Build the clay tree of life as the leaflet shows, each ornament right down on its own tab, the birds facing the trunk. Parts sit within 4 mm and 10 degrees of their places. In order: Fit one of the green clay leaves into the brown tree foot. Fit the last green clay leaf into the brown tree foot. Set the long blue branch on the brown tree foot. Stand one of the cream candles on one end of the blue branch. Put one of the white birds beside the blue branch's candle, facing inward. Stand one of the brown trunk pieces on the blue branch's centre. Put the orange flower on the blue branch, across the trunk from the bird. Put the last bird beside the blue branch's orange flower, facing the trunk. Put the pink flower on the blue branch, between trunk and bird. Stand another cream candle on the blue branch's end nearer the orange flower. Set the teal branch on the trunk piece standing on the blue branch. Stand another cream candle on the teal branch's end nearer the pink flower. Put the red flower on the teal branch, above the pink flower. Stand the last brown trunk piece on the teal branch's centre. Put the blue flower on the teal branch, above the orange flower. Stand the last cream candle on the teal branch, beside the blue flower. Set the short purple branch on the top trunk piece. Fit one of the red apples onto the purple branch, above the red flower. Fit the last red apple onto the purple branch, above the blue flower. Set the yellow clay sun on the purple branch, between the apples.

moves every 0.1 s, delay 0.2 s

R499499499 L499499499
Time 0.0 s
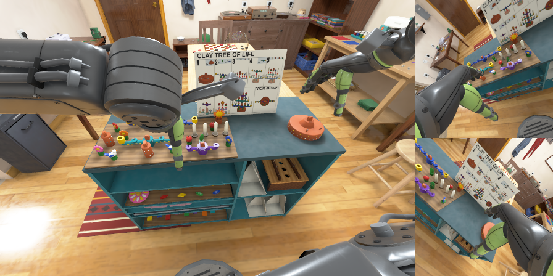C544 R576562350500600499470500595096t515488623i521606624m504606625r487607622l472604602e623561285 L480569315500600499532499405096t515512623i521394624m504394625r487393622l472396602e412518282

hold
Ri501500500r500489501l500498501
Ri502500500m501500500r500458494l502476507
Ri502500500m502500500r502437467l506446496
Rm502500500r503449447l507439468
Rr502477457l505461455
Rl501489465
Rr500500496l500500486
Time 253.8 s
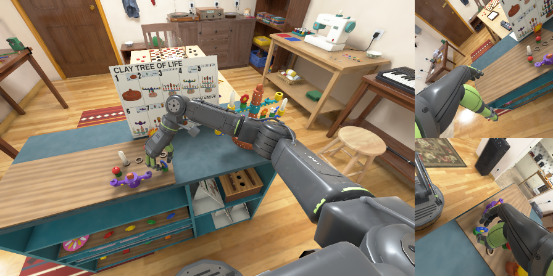C544 R460623339500600500424500435027t515526624i523568625m506568626r490540566l479539560e544579328 L379568286500600500531500405096t515512623i521394624m504394625r487393622l472396602e372553196

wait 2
Rt500504500i500496500m500494499
hold
Ri500496500m500495500
Rt500503500i500496500m500496500
Ri500496500m500496500
Rt500502500i500496500m500495500
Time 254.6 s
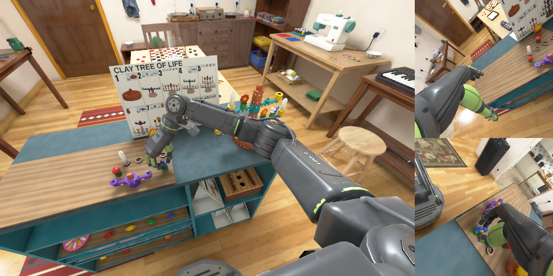C544 R460622339500600500424500435018t515530624i523564625m506562625r490540566l479539560e544579328 L379568286500600500531500405096t515512623i521394624m504394625r487393622l472396602e372553196

Rt499503500i500495500m500495500
Ri500496500m500495500
Rt500503500i500495500m500495500
Rt500503500i500495500m500495500
Rt500499500i500495500m500500499
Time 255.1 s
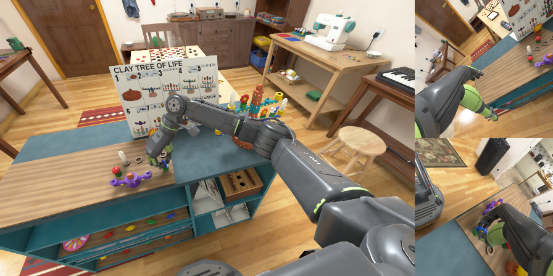C544 R460622339500600500424500435008t515533624i523557625m506555626r490540566l479539560e544579328 L379568286500600500531500405096t515512623i521394624m504394625r487393622l472396602e372553196

Rt500503499i500499499m500498499
Rt501510497i499497498m499496497r500500498l500500498
Rt502517495i499496498m499493497r500500497
Rt502516495i499494498m499493497l501500497
Rr500500497
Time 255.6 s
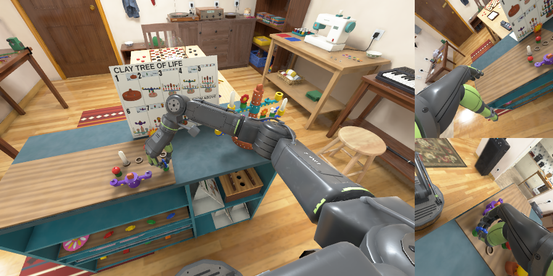C544 R460622339500600500424500435005t515534624i524555625m506553625r490540565l479539559e544579328 L379568286500600500531500405096t515512623i521394624m504394625r487393622l472396602e372553196

Ri498492497m500492496r500500497l501501498
Ri498493497l500500498
Rr500500497l500500498
hold
R501496499t501515495r500501497l500501498
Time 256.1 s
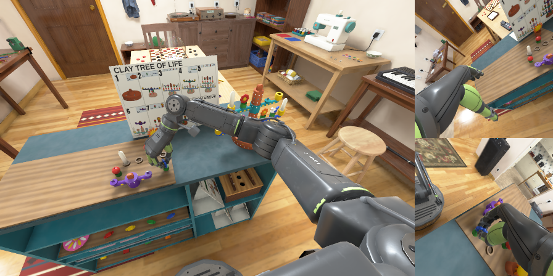C544 R460622339500600500424500435004t515535624i523555625m507553625r490540561l479540555e544579328 L379568286500600500531500405096t515512623i521394624m504394625r487393622l472396602e372553196

R501479499
R501460499e500479506
R502445499r499501498l500501498e499470508
R504438500500501500500
R512440504500506500500
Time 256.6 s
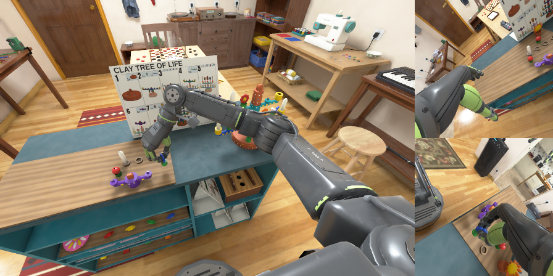C544 R460611339500600500424500435004t515535624i523555625m507553625r490541558l479541553e544575330 L379568286500600500531500405096t515512623i521394624m504394625r487393622l472396602e372553196

R522445509500512500500r500502499
R532455514500518500500
R538463518500523500500
R541469520500525500500e543484497
R543472521500525501500
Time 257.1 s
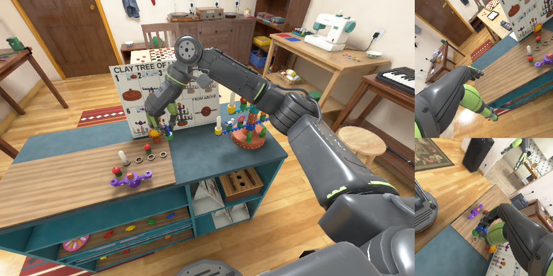C544 R472581346500600500410500457004t515535624i523555625m507553625r490543556l478542551e557559332 L379568286500600500531500405096t515512623i521394624m504394625r487393622l472396602e372553196

R544475522499524501500
R545476522499524500500
R546476523500525500500
R546476522500525500500
R546476522500525500500e528486488
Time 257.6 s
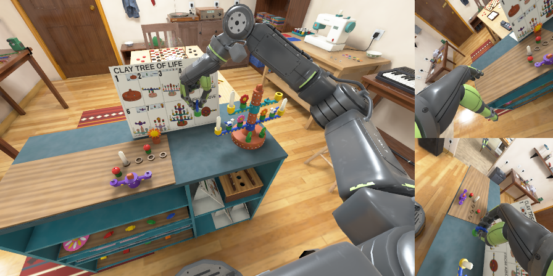C544 R493569357500600500400500498004t515535624i523555625m507553625r490543556l478542551e574554329 L378569286500600500531500405096t515512623i521394624m504394625r487393622l472396602e371553195

R545476522500524500500e526485487
R545476522500524500500
R545476522500525500500
R546476522500525499500
R545476522500525499500
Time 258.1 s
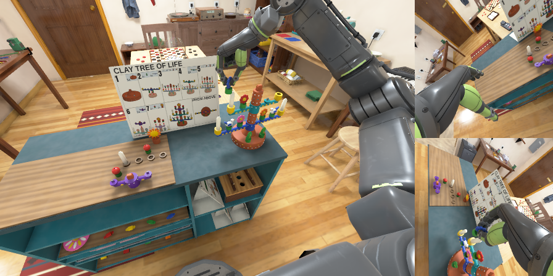C544 R517556370499600500410499543004t515535624i523555625m507553625r490543556l478542551e589548323 L378569286500600500531500405096t515512623i521394624m504394625r487393622l472396602e371553195

R545476522500525500500
R545477522500524500500
R546481522501524500500
R546489522501524499500
R541509520500519499500e511501491
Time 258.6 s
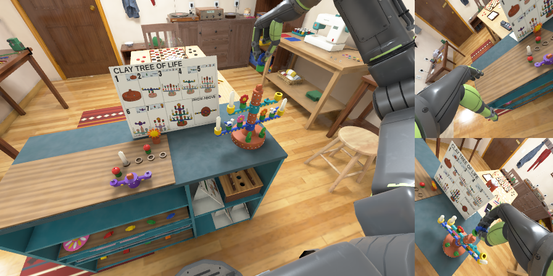C544 R541544383499600499439500579004t515535624i523555625m507553625r490543556l478542551e594541319 L378569286500600500531500405096t515512623i521394624m504394625r487393622l472396602e371553195

R531530516500512500500
R518544509
R506549503
R500543500
R499534500
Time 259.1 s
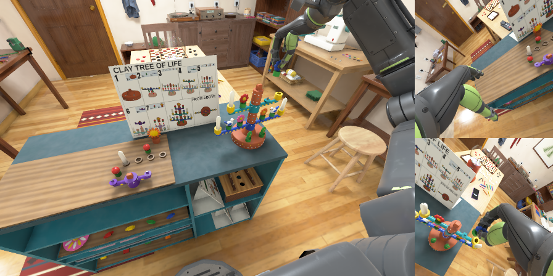C544 R557556392499600500460500592004t515535624i523555625m507553625r490543556l478542551e601544315 L378568286500600500531500405096t515512623i521394624m504394625r487393622l472396602e371553196

R500523499
R500515499
R500508499
R500505499500501500500
R500503499
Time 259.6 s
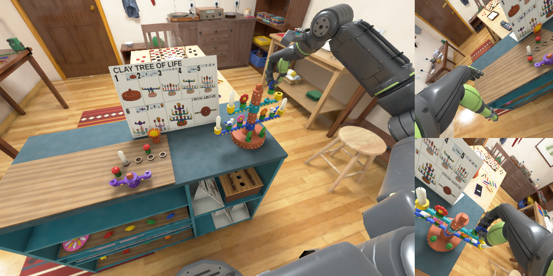C544 R557571392500600500460500592004t515535624i523555625m507553625r490543556l478542551e605552311 L378568286500600500531500405096t515512623i521394624m504394625r487393622l472396602e371553196

R500502499
R500501499
R501501499
hold
R500500500
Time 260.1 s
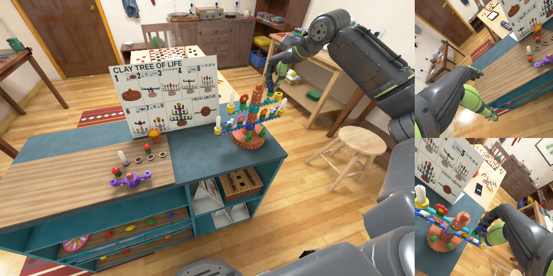C544 R557573392499600500461500592004t515535624i523555625m507553625r490543556l478542551e606552311 L378568286500600500531500405096t515512623i521394624m504394625r487393622l472396602e371553196

hold
Ri499494498m499493497
hold
hold
R500499499501499499500
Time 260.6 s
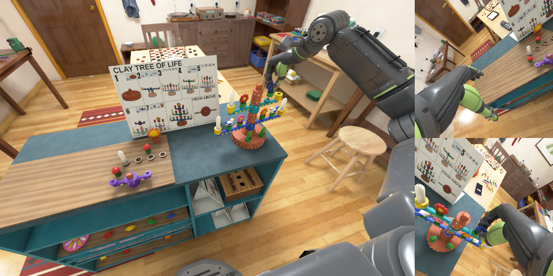C544 R557574392499600500461500592004t515535624i524555625m507554625r490543556l478542551e606553311 L378568286500600500531500405096t515512623i521394624m504394625r487393622l472396602e371553196

R499500499501497499500
R498501500501496498500
R498500501502495498500
R498500500
R499501499
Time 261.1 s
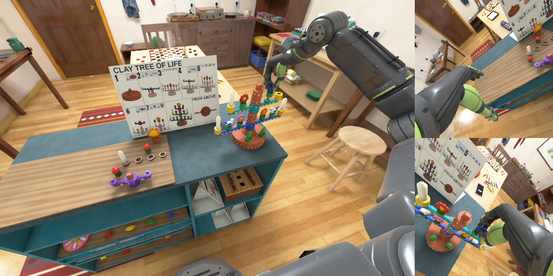C544 R557574392502600502457499590004t515535624i524555625m507554625r490543556l478542551e606553311 L378568286500600500531500405096t515512623i521394624m504394625r487393622l472396602e371553196

R500501499
hold
R501501500
R500502500
R500503499
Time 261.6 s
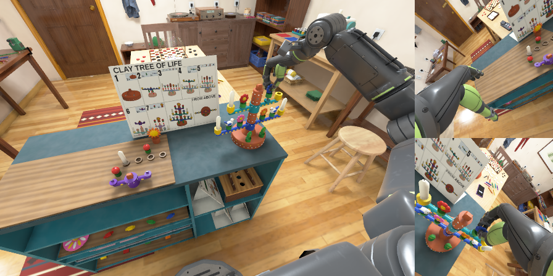C544 R556575392502600503455499589004t515535624i524555625m507554625r490543556l478542551e606553311 L378568286500600500531500405096t515512623i521394624m504394625r487393622l472396602e371553196

R500503499
R501502499
hold
hold
hold
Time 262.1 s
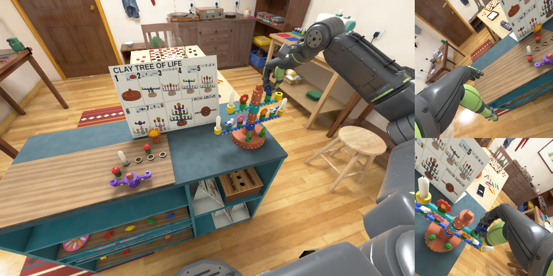C544 R556577392502600503455499589004t515535624i524555625m507554625r490543556l478542551e606554311 L378568286500600500531500405096t515512623i521394624m504394625r487393622l472396602e371553196

R500500499
R500502499
R500503499
R501503500
R501502500
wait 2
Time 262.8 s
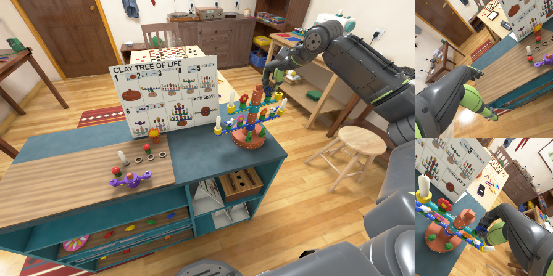C544 R556578392502600503455499589004t515535624i524555625m507554625r490543556l478542551e606554310 L378568286500600500531500405096t515512623i521394624m504394625r487393622l472396602e371553196

hold
hold
R500500499
hold
R500500500
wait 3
Rt500508498i499497499m499496498
Rt500501500i500499500m500499500
Rt500498500i500502500m500502500
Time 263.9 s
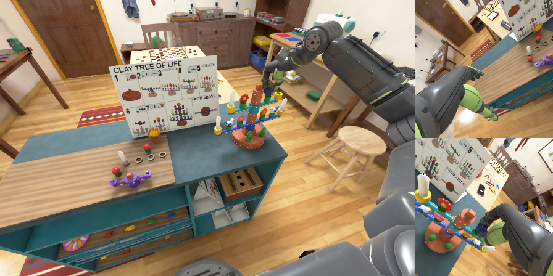C544 R556579392502600503455499589004t515535624i524555625m507554625r490543556l478542551e606554310 L378568286500600500531500405096t515512623i521394624m504394625r487393622l472396602e371553196

Rt500496500i500504500m500505500
Rt500491500i500511501m500513500r500499502l500499501
Rt500491500i500511500m500512500r500496503l501497503
Rt500496500i500507500m500508500r500499505l501498505
Rt500501500r500499504
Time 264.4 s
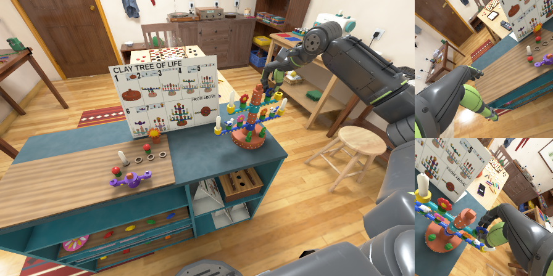C544 R556579392502600502455499589020t515528624i524562626m507562626r490542557l478541552e606554310 L378568286500600500531500405096t515512623i521394624m504394625r487393622l472396602e371553196

Rt500502500r500501505l500500502
Rr500499505l500500502
hold
Rr500500502
Rr500500501l501500502
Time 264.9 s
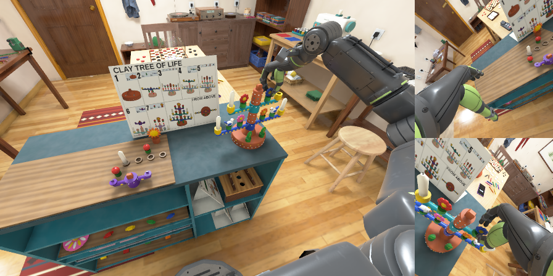C544 R556579392502600502455499589025t515527624i524567626m507567626r490540564l478539557e606554310 L378568286500600500531500405096t515512623i521394624m504394625r487393622l472396602e371553196

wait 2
R500479499t500498500i500502500m500502500l500500501e497490502 Le500500499
R500458498
R499442498500499500500t500498500i500502500
R496439497
R478450491
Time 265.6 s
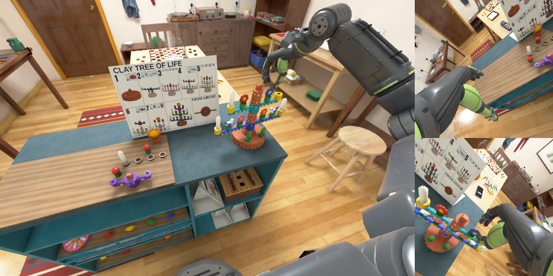C544 R556568392502600502455499589029t515525624i524568626m507569626r490540566l479539559e605551312 L378568286500600500531500405096t515512623i521394624m504394625r487393622l472396602e371553196

R459470484
R446494481e485493510
R442512480500499500500
R442521480
R443525480
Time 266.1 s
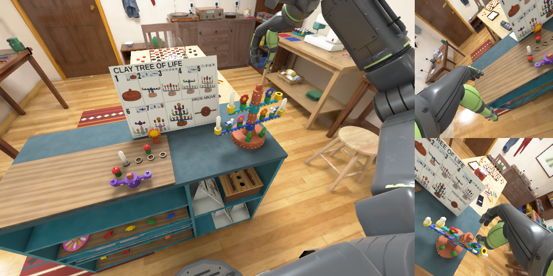C544 R538552386502600502454499589030t515524624i524569626m507569626r490540566l479539559e596543318 L378568286500600500531500405096t515512623i521394624m504394625r487393622l472396602e371553196

R444526480
R443526480499499501500e474505514
R443525480e471505514
R444525480e467506514
R444525480500499500500e464507513
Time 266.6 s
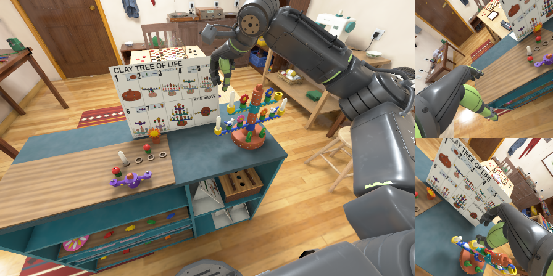C544 R506566375502600502453499588030t515524624i524569626m507569626r490540566l479539559e584546325 L378568286500600500531500405096t515512623i521394624m504394625r487393622l472396602e371553196

R443525480e459507512
R444525480500499501500e456507510
R443525480e455507507
R444525480
R444525480500499500500
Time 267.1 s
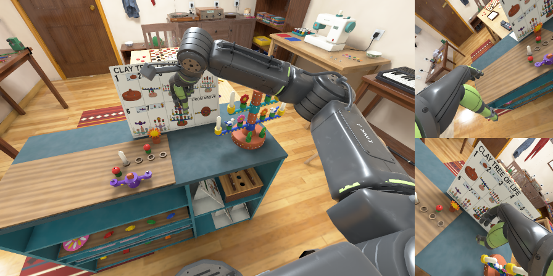C544 R472581362501600501452500587030t515524624i524569626m507569626r490540566l479539559e558550332 L378568286500600500531500405096t515512623i521394624m504394625r487393622l472396602e371553196

R444524480
R445525480500499501500
R445525480
R448524482e449509485
R454522483e456500484
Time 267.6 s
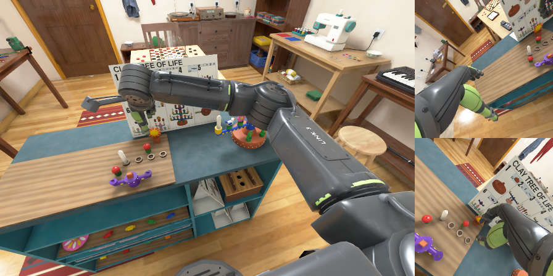C544 R441595351501600500450501587030t515524624i524569626m507569626r490540566l479539559e530555330 L379567286500600500531500405096t515512623i521394624m504394625r487393622l472396602e372553196

R462518486501499501500e465495485
R473517490e473502487 Le500503500
R482511494
R492506497
R499503499500500501500
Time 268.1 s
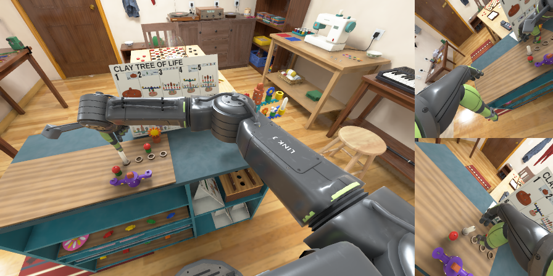C544 R423605345501600500449500586030t515524624i524569626m507569626r490540566l479539559e514556323 L379568286500600500531500405096t515512623i521394624m504394625r487393622l472396602e372553196

hold
hold
hold
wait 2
R502498500
hold
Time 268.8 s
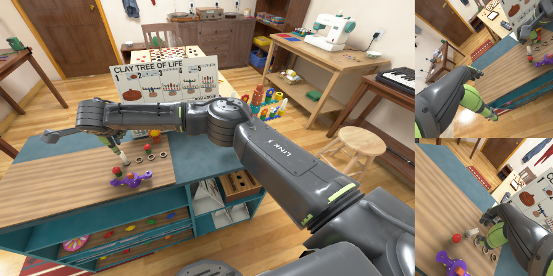C544 R421607344500600500449500586030t515524624i524569626m507569626r490540566l479539559e512558322 L379568286500600500531500405096t515512623i521394624m504394625r487393622l472396602e372553196

hold
R502498499
hold
R501500500t500501500i500499500m500499500
R500511500t500506499i500496499m499497499r500500499l500500499
R500522500t500501500i500499500m500499500r500500501l501500500
R500527500i500499500m500499500r500500501
R501525500t500499500l500500501
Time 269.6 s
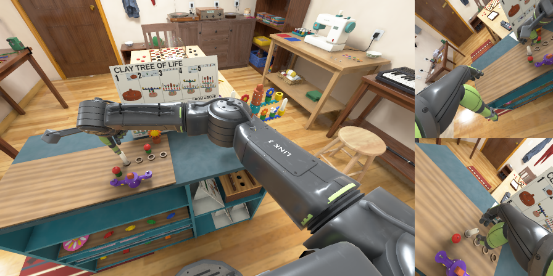C544 R421608345500600500449500586027t515526624i524568625m507568625r490540566l479539559e512559322 L379568286500600500531500405096t515512623i521394624m504394625r487393622l472396602e372553196

R501520500
R501515500r500500499
R501508499
hold
hold
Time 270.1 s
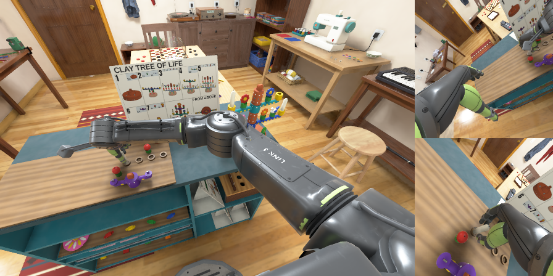C544 R421621345500600500449500586025t515527624i524567625m507567625r490540567l478539560e511566321 L379568286500600500531500405096t515512623i521394624m504394625r487393622l472396602e372553196

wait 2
Rt500503501i500495500m500495500
hold
Rt500504500i500495500m500495500
Rt500505500i500494500m500495500
Rt500506500i500495500m500495500
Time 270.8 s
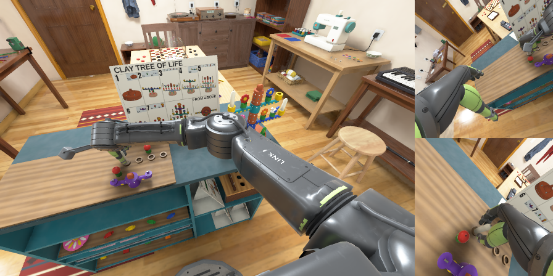C544 R421622345500600500449500586020t515529625i524563626m507564625r490540566l478539560e511566321 L379568286500600500531500405096t515512623i521394624m504394625r487393622l472396602e372553196

Ri500494500m500494500
Rt500501500i500494500m500499500
Rt500505498i499498499m500498499
Rt501512496i499496498m499496497r500500498l501500498
Rt502517494i499495497m499493496r500500497
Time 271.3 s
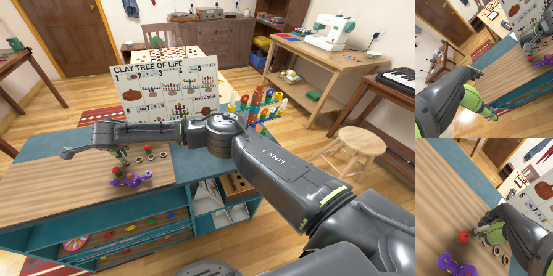C544 R421622345500600500449500586010t515532625i524557626m507558626r490540566l478539560e511566321 L379568286500600500531500405096t515512623i521394624m504394625r487393622l472396602e372553196

Rt501512496i499495498m500494497r500500497l501500497
Rt501511497m500494498r500500497l501500497
Ri498494498r500500497
Rt501511497r500500497l500500498
Rt501512496m500493497r500500497l500500498
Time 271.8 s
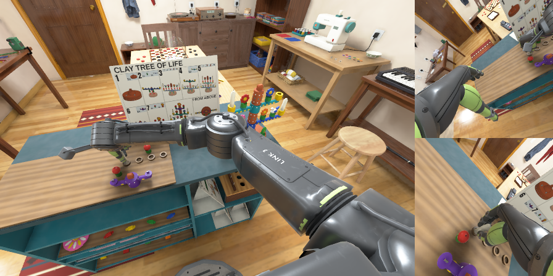C544 R421622345500600500449500586008t515535624i524557625m506559625r490540562l479539556e511566321 L379568286500600500531500405096t515512623i521394624m504394625r487393622l472396602e372553196

R503488500l500500498
R505470501t501513496r500501497l500501498e503480505
R516457504l500501498e515473511
R533454509500499500500t501514495i499493497m499492496e530478517
R546456514500498500500t501515495r499501499l500501499e543480520
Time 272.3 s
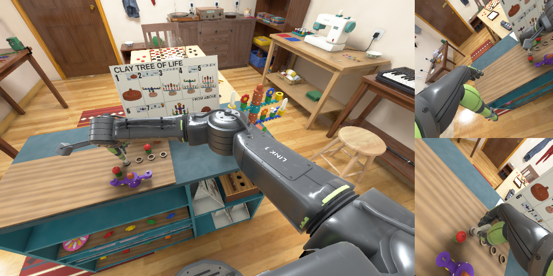C544 R422616345500600500449500586008t515535624i524557625m507558626r491540558l479539553e512562322 L379568286500600500531500405096t515512623i521394624m504394625r487393622l472396602e372553196

R554462517499498500500i498492497l500501499e549482518
R557465518499498500500r499501499
R556467518r500502499l500501499
R557470518499498499500
R557468518500498499500e552486501
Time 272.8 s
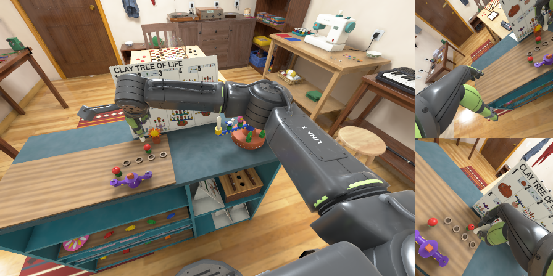C544 R448593354499600500447499585007t515535624i523556625m506558625r490542556l478541551e541551332 L379568286500600500531500405096t515512623i521394624m504394625r487393622l472396602e372553196

R558468518500498500500
R557469518499498500500
R558468518499498500500
R557469518
R557469518500498499500e537489488
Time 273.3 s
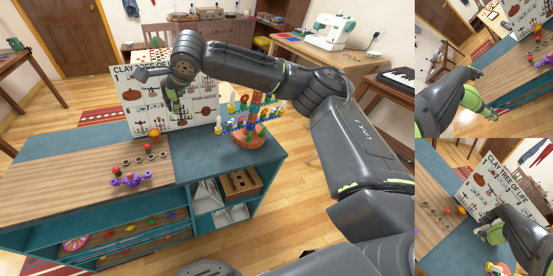C544 R478576365499600500444499583007t515535624i523556625m506558625r490543556l478542551e568545331 L379568286500600500531500405096t515512623i521394624m504394625r487393622l472396602e371553196

R557468518500498499500
R557468517500498500500
R557470517
R557470518500499500500
R556469518500498500500
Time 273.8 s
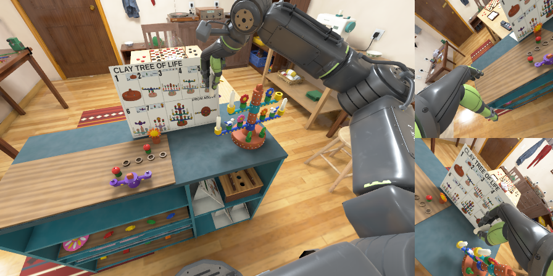C544 R505561374500600501441499581007t515535624i523556625m506558625r490543556l478542551e584542325 L378568286500600500531500405096t515512623i521394624m504394625r487393622l472396602e371553196

R556469517500498500500e514489490
R556469517500498500500e509487492
R556469517500498500500e503486495
R557470517e498484497
R558475518500498499500e495483497
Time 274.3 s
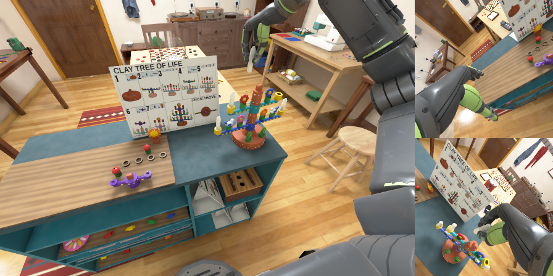C544 R535545385499600500439499579007t515535624i523556625m506558625r490543556l478542551e593538319 L378568286500600500531500405096t515512623i521394624m504394625r487393622l472396602e371553195

R558484519500498499500
R549505516
R531535510
R516554505501500499500
R506556502
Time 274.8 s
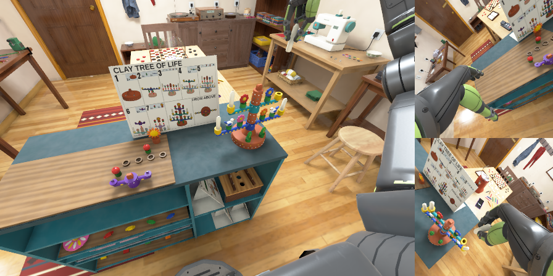C544 R565536395499600500437500577007t515535624i523556625m506558625r490543556l478542551e591531318 L378568286500600500531500405096t515512623i521394624m504394625r487393622l472396602e371553196

R501548500
R499539499e515517491
R499529499
R500520499
R500512499
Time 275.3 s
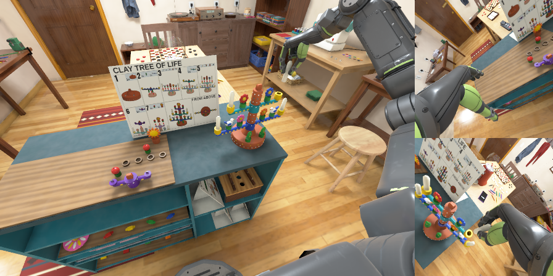C544 R569563396500600500436500577007t515535624i523556625m506558625r490543556l478542551e602546314 L378568286500600500531500405096t515512623i521394624m504394625r487393622l472396602e371553195

R500506499
R500503500
R500502500
R500502499
hold
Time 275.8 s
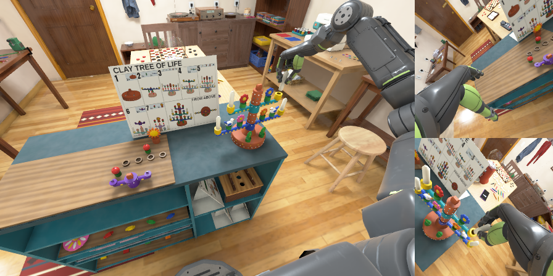C544 R569570396500600500436500577007t515535624i523556625m506558625r490543556l478542551e604549312 L378568286500600500531500405096t515512623i521394624m504394625r487393622l472396602e371553196

R501500499
R501500499
hold
hold
R500499499
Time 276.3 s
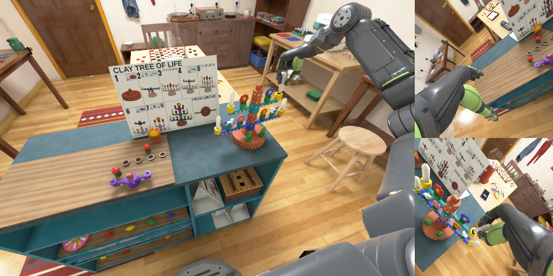C544 R569571396500600500437500577007t515535624i523556625m506558625r490543556l478542551e604550312 L378568286500600500531500405096t515512623i521394624m504394625r487393622l472396602e371553196

hold
Rt500515495
hold
hold
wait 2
R499499499
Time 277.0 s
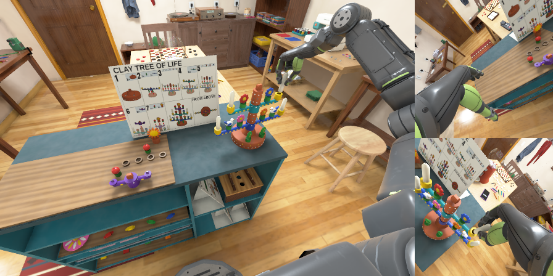C544 R569571396500600500436500577007t514535624i523556625m506558625r490543556l478542551e604550312 L378568286500600500531500405096t515512623i521394624m504394625r487393622l472396602e371553196

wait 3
R500500499
R499502500501500499500
R499503500
R500504500501500499500
R501504500
